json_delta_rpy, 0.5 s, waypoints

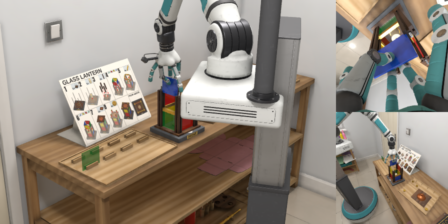R 360 -494 253, -7 -12 -99, -49 -86 14, 0, tips 0 -6 144, 88 -29 145, 5 7 147, -6 7 147, -88 -29 145. Base. Camera -107 1508 988, 21 -90 -39, -97 -24 1

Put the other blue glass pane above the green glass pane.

{"arm": {"position": {"x": -0.8, "y": -0.2, "z": -54.8}, "rotation": {"roll": 0.6, "pitch": -0.4, "yaw": -0.5}, "grip": 0.18, "thumb": {"thumb_x": 0.0, "thumb_y": 29.8, "thumb_z": -26.8}, "index": {"index_x": 0.1, "index_y": 0.1, "index_z": -0.1}, "middle": {"middle_x": -18.5, "middle_y": -24.9, "middle_z": -24.9}, "ring": {"ring_x": 18.1, "ring_y": -24.2, "ring_z": -22.2}, "little": {"little_x": -0.1, "little_y": 0.1, "little_z": -0.1}}, "base": {"forward": -0.4, "left": -0.4, "turn_left": 0.0}}
